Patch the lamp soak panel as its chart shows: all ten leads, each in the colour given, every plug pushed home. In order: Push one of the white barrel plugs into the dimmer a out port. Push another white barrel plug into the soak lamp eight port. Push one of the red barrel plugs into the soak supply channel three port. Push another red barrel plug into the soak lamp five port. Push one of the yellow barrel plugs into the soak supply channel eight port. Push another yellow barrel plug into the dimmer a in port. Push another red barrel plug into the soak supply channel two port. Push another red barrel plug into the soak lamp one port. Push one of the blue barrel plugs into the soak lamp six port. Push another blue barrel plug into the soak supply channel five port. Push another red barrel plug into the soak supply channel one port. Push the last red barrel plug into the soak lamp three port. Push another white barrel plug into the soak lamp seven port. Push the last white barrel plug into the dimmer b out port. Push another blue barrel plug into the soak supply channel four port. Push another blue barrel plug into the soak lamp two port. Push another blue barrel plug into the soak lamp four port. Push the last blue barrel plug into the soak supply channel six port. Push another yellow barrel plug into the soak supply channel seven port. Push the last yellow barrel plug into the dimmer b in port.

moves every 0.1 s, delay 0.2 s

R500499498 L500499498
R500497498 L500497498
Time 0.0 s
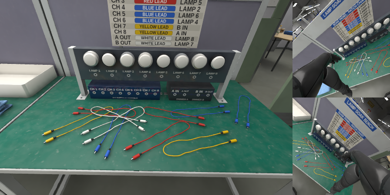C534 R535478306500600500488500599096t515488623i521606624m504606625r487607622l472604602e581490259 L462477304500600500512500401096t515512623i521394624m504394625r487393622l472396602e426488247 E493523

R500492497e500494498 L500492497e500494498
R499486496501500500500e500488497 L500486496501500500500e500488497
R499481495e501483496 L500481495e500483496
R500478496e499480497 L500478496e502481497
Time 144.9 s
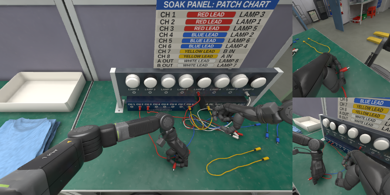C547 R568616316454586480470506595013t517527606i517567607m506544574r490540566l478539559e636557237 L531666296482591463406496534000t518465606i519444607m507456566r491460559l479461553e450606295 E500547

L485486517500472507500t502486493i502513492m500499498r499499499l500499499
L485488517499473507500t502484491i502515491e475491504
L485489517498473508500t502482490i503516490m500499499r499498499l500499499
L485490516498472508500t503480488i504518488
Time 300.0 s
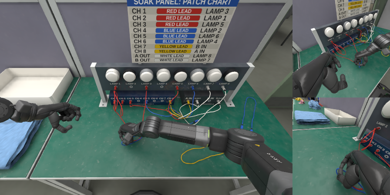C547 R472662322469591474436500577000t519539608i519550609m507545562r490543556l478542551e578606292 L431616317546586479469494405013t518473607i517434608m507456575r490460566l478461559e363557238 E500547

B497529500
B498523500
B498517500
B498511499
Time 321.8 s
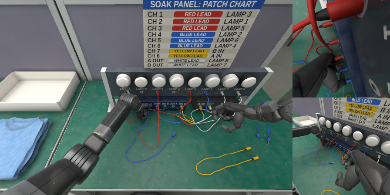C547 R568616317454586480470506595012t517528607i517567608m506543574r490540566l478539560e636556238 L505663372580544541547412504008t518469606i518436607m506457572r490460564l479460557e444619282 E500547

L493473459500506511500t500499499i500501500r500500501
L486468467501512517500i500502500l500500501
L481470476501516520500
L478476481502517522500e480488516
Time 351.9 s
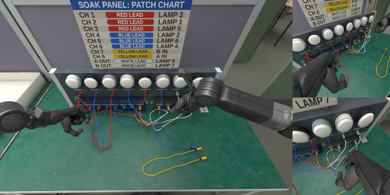C547 R530623338439579492548544576013t517527606i517567608m506544574r490540566l479539559e613580284 L443621316546587483475494403013t517473606i517433608m506456574r490460566l478461560e364569239 E500547

R541492479511475497500 L561523498503490503500
R540492479511475498500 L560523498503490503500
R540492478511475500500 L560523498503490503500
R539493478511475501500 L559523498502490503500
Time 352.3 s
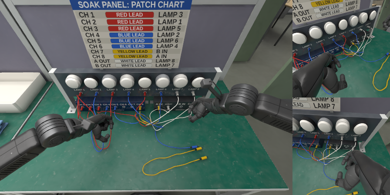C547 R547620329448584485519529594013t517527606i517567608m506544574r490540566l479539559e628572266 L466630315545589491487496401013t517473606i517433608m506456574r490460566l478461560e376599247 E500547

R537493480511476502500 L553521498502491503500
R535493482510478502500 L546518498502493502500
R529493485508481502500 L535514499501494502500e539520503
R520495489506486502500 L524510499501496501500e527511503
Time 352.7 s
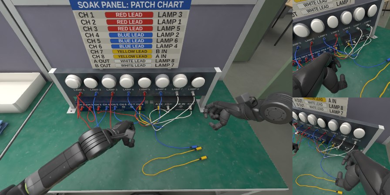C547 R562617320452586481486514598013t517527606i517567608m506544574r490540566l479539559e635561246 L489640315542591499500499400013t517473606i517433608m506456574r490460566l478461560e401621253 E500547

R510497494504492501500 L512505500
L503502500500499500500
R498499500500499500500
hold
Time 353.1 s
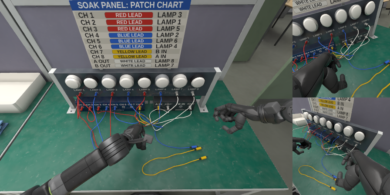C547 R570616316454587480470505595013t517527606i517567608m506544574r490540566l479539559e636556237 L498643315541591502505500400013t517473606i517433608m506456574r490460566l478461560e413627254 E500547

hold
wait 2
R498499501 L499500501
R497500502
L498500501
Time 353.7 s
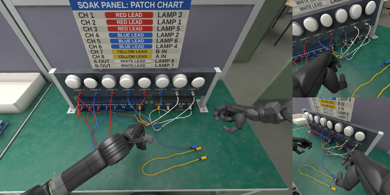C547 R570616316454586480469506595013t517527606i517567608m506544574r490540566l479539559e637556237 L498643315541591502506500400013t517473606i517433608m506456574r490460566l478461560e413628254 E500547

hold
R499499500
hold
B500498500
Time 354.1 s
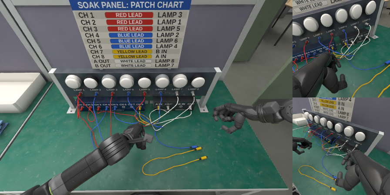C547 R569616317454586480469506595013t517527606i517567608m506544574r490540566l479539559e637556237 L498643315541591502506500400013t517473606i517433608m506456574r490460566l478461560e413628254 E500547

B500491500
B500481500
B500470501
B500460501
B501451501
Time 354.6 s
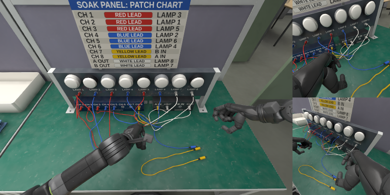C547 R570616317454587480469506595013t517527606i517567608m506544574r490540566l479539559e639556237 L498644315541591502506500400013t517473606i517433608m506456574r490460566l478461560e415628254 E500547

B501446501
B501442501
B500440501
B500443501
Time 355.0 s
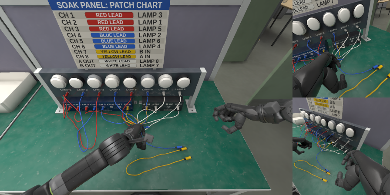C547 R570616317454586480470506595013t517527606i517567608m506544574r490540566l479539559e637556237 L498643315541591502506500400013t517473606i517433608m506456574r490460566l478461560e413628254 E500547

B500445502
B501450501
B501457501
B500467501
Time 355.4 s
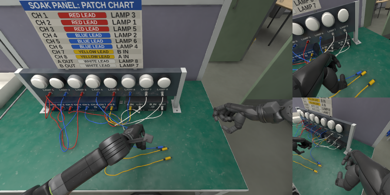C547 R569616317454586480469506595013t517527606i517567608m506544574r490540566l479539559e636556238 L497643315540591502506500400013t517473606i517433608m506456574r490460566l478461560e412628254 E500547

B500477501
B500488500
hold
hold
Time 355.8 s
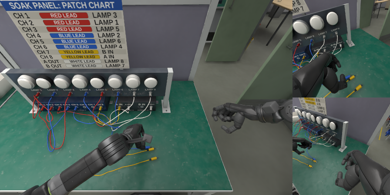C547 R568616317453586480469506595013t517527606i517567608m506544574r490540566l479539559e635556238 L496644315540591502506500400013t517473606i517433608m506456574r490460566l478461560e411627254 E500547

hold
hold
hold
hold
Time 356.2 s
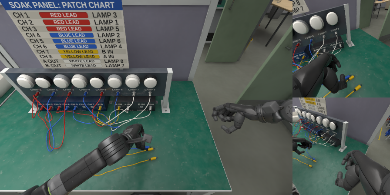C547 R569616317454587480469506595013t517527606i517567608m506544574r490540566l479539559e637556238 L497644315541591502506500400013t517473606i517433608m506456574r490460566l478461560e413627254 E500547

hold
hold
hold
hold
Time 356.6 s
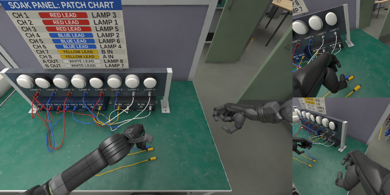C547 R569616317454586480469506595013t517527606i517567608m506544574r490540566l479539559e636556237 L497643315541591502506500400013t517473606i517433608m506456574r490460566l478461560e413628254 E500547

L500508500
L501518500
L500528500
L500532500
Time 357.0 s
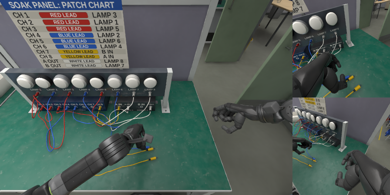C547 R569616317454586480469506595013t517527606i517567608m506544574r490540566l479539559e637556237 L498644315541591502506500400013t517473606i517433608m506456574r490460566l478461560e413628254 E500547

L500533500
L500530500
L499524500
L499518500e499500497
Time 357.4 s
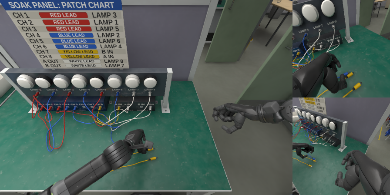C547 R569616317454586480469506595013t517527606i517567608m506544574r490540566l479539559e637556237 L498657315541591502505500400013t517473606i517433608m506456574r490460566l478461560e413629249 E500547

L499510500
hold
hold
hold
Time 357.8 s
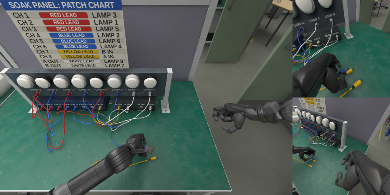C547 R569616317454586480469506595013t517527606i517567608m506544574r490540566l479539559e637556238 L498665315541591502506500400013t517473606i517433608m506456574r490460566l478461560e412629247 E500547

L499503504t500497501i500502500
L499507507t500495499i501505498m500500499r500500499l501500499
L499509509t500499500i500502500m500500501r499500500l501500500
L499509509t500498499i500503499m500500501
L499509506t501492496i502509496m500500498r500500498l500500498
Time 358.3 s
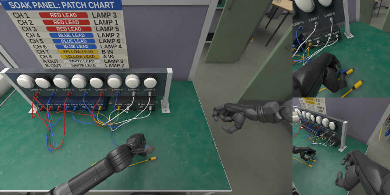C547 R569616317454586480469506595013t517527606i517567608m506544574r490540566l479539559e637556238 L498666316541591502506500400011t517471607i517434608m506456574r490460566l478461560e413629248 E500547

L498509502t500499500i500501500m500500501r501500500l499500500
L499509500t501496499i501505499m500500499r500500499l500500499
L499509500t500504503i499496503m500500501r500500501l500500501
L500507500
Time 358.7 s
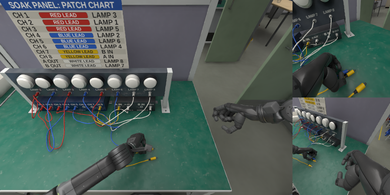C547 R569616317454586480469506595013t517527606i517567608m506544574r490540566l479539559e637556237 L498670319541591502505500400001t518465604i519441605m506456573r490460565l479461559e414629248 E500547

L499507500t499504502m500500501r500500501
L499505500
L499505500
L499504500
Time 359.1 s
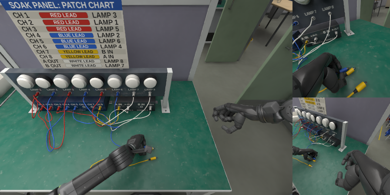C547 R569616317454586480469506595013t517527606i517567608m506544574r490540566l479539559e637556238 L498673319541591502506500400006t518468606i518438608m506456574r490460566l478461559e414630247 E500547

hold
hold
Lt499497502i500505500
Lt499496501
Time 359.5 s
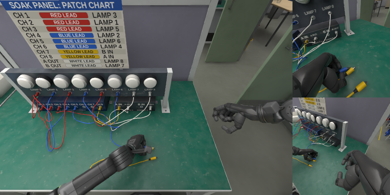C547 R569616317454586480469506595013t517527606i517567608m506544574r490540566l479539559e637556238 L498674319541591502506500400006t518468605i518438608m506456574r490460566l478461559e414630248 E500547

Li500505500
Lt499502501i500501500
Lt500494497i501508496m500500498r500500499l501500499
Lt501486492i503514491m500500497r500500497l501500497
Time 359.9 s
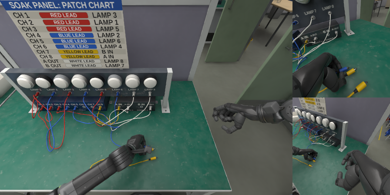C547 R569616317454586480469506595013t517527606i517567608m506544574r490540566l479539559e637556238 L498674319541591503506500400002t518465606i518441608m506456574r490460566l478461559e414630247 E500547

Lt502481489i504518488m500500497
Li504518489m500500497r500500497l501500497
L499500500m500500497r500500497l501499498
L499495500m500500497l501499498
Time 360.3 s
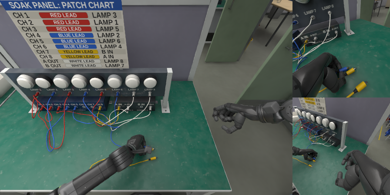C547 R569616317454586480469506595013t517527606i517567608m506544574r490540566l479539559e637556238 L498674319541591502506500400000t518464605i519443607m507456571r490460563l479461557e414630247 E500547

L497488501499499499500t502481489i504519488m500500497r500500497l500500498
L494480503498497498500t502483490i504518489m500500497l500500498
L488473505497495497500t501487493i503514492m500500497r500499497l500500498e492495506
L482466507495492495500t501491496i502510495m500500497r500499497l500499498e488494507
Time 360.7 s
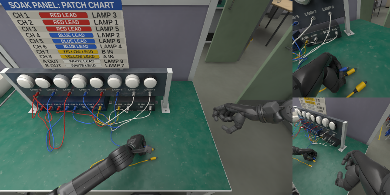C547 R569616317454586480469506595013t517527606i517567608m506544574r490540566l479539559e637556237 L498673318541591502506500400000t518464605i519443607m507456568r490460561l479460555e414630247 E500547

L474460509493488493500i502509495m500500497l500499498e485492506
L467458512491484490500t501490495i502510494m500499498r499499498
L460458514490482488500t501488493i502512492l500499499
L456463514490480487500t502486492i503514491r500498499
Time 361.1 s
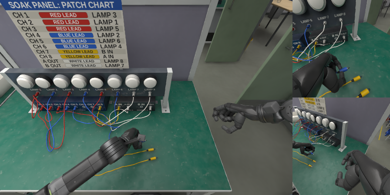C547 R569616317454586480469506595013t517527606i517567608m506544574r490540566l479539559e637556237 L493661321546589501515494401000t518464606i519443608m507456564r490459557l479460552e409627249 E500547

L451467515490479487500t502484490i503516489
L448474515490479488500t502482489i502518488
L446480514490480490500t502480488i504519487e478487496
L444486514490480490500t502484491i503515490r499499500e478486494
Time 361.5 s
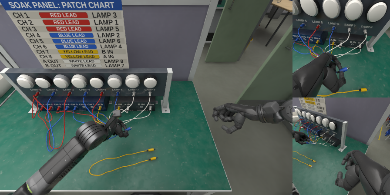C547 R569616317454586480469506595013t517527606i517567608m506544574r490540566l479539559e637556237 L474643327561579505540474412000t518464606i518444608m507455563r490458556l478458551e402623248 E500547

L442491514491481491500t501489494i502512493m500499499r499499499l500499499
L441494514491482491500t501491495i501509494
L441498513491482491500
L441501513491482490500i501509495l500500501
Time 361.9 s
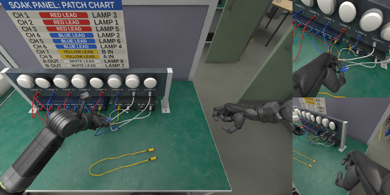C547 R569616317454586480469506595013t517527606i517567608m506544574r490540566l479539559e637556237 L452636333570571513558456431000t518464606i520443608m507455562r490457555l478458550e393618246 E500547

L442505514491482490500
L443509516490481489500
L448515518489481488500
L457522519488481487500
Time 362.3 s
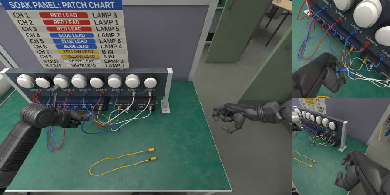C547 R569616317454586480469506595013t517527606i517567608m506544574r490540566l479539559e637556237 L429636339575563523565440454001t518464606i519443608m507454562r490456555l477457550e388614243 E500547

L468532522488482486500t502490495i501510494m500501501r500500501l501501500
L479541525488483485500t502488493i501512493
L489544526490487486500t502486492i501514491
L495540526493491489500t502483490i502516489
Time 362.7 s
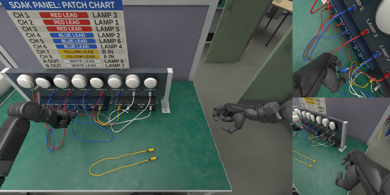C547 R570616317454586480469506595013t517527606i517567608m506544574r490540566l479539559e637556237 L411645347578553534560422482000t518464606i520443608m507455562r490456555l478458551e390614248 E500547

L497531524496494494500t502481489i501518488
L499521520498497498500t503480487i503519486
L500513513
L500505506500499500500t502482489i504518488
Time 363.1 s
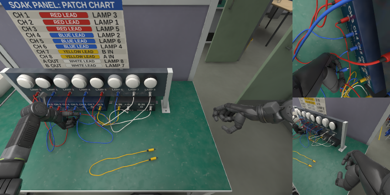C547 R570616317454586480469506595013t517527606i517567608m506544574r490540566l479539559e637556237 L408659356581543539548412498000t517464606i519443608m507455563r490457556l478458551e397616260 E500547

L499501501t502486493i503514492m500499499r500500499
Lt501491496i502510495l500499499
hold
hold
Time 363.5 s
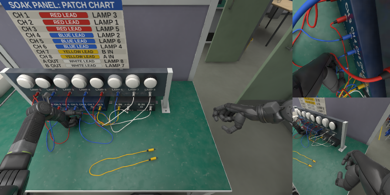C547 R569616317454586480469506595013t517527606i517567608m506544574r490540566l479539559e637556237 L407664361581543540547412500000t518464606i518444608m507455562r490457556l478458551e399615265 E500547

Lt501490495m500500501l501500501
hold
hold
L500498506499500500500
L499498513498499500500
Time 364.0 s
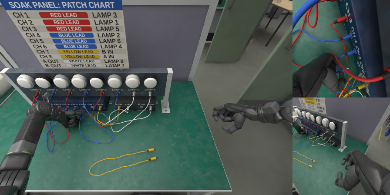C547 R569616317454586480469506595013t517527606i517567608m506544574r490540566l479539559e637556237 L407664361581543540547412500000t518464606i519443608m507454562r490457555l478458550e399616264 E500547

L499498517
L500499516t501489494i502511493
L500499513t502487493i503513492
L499498510t502485492i503515491
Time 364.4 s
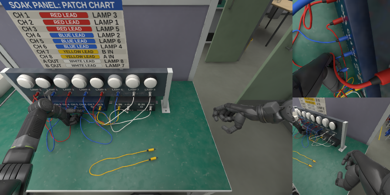C547 R569616317454586480469506595013t517527606i517567608m506544574r490540566l479539559e637556237 L407664365580544540547412502000t517464606i519443608m507454563r490457555l478458551e401614270 E500547

L499497507t502483490i504516489
L499497506t502481489i504518488
L499497506t503480487i505520486
L499497506
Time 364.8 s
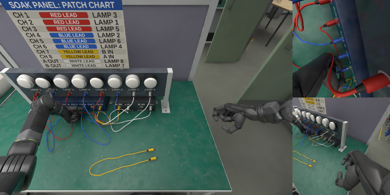C547 R569616317454586480469506595013t517527606i517567608m506544574r490540566l479539559e637556237 L407664369580544541547412503000t518464606i518444608m507454563r490457555l478458551e402611274 E500547

hold
L499497504
hold
hold
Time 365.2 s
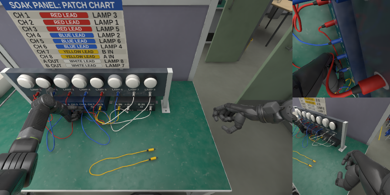C547 R569616317454586480469506595013t517527606i517567608m506544574r490540566l479539559e637556238 L407664371580544541547412503000t517464606i518444608m507454563r490457555l478458551e403611276 E500547

L499495504498500500500
L498494504496499501500
L498495506497499501500
L499496508
L499495509
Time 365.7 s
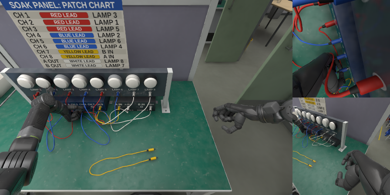C547 R569616317454586480469506595013t517527606i517567608m506544574r490540566l479539559e637556238 L407663371580545540546412506000t517464606i518444608m507454563r490457555l478458551e403610277 E500547

L499495510
L499495511
L500495512
L500495512
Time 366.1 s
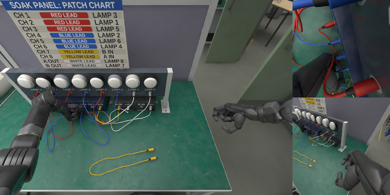C547 R569616317454586480469506595013t517527606i517567608m506544574r490540566l479539559e637556238 L407663372579545540546412508000t515464606i518443608m507454563r490457555l478458551e403609279 E500547

hold
hold
hold
L500497503r500500501
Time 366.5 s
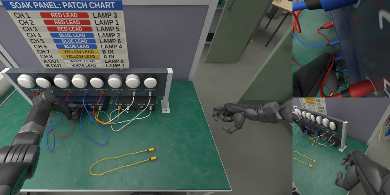C547 R569616317454586480469506595013t517527606i517567608m506544574r490540566l479539559e637556238 L407663373579546541547412508000t515464606i518443608m507454563r490457555l478458551e404608281 E500547

L500499500t504486492i503513491m500501503r500501502l501501502
L500500500t503498499i501501497m500501506r500503506
L500499499t501507501i499491499m500501509r500502505l501502507
L500499490t501509501i499490500m500501508r500502507l500502504
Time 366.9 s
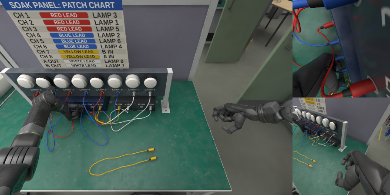C547 R569616317454586480469506595013t517527606i517567608m506544574r490540566l479539559e637556238 L407663373579545541547412507000t516464606i518443608m507455563r490457556l478458551e404609279 E500547

L500497478t501510502i499490501l500501502
L499491464500501501500t500504500i499494501r500500504l500500502
L500482455500502503500t500500499m500500501l500500502e477512451
L502468457500508509500i500501500
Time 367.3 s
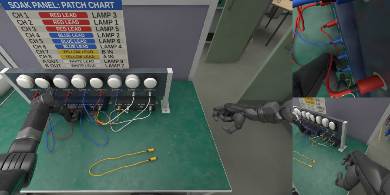C547 R569616317454586480469506595013t517527606i517567608m506544574r490540566l479539559e637556237 L407663368579546541547412507013t517473607i518434607m507456573r490460564l478460556e402612273 E500547

L506457464500515514500i500502500l500500501
L510455472500520516500i500502500
L516460476501522516500
L527468479503523516500i500501500
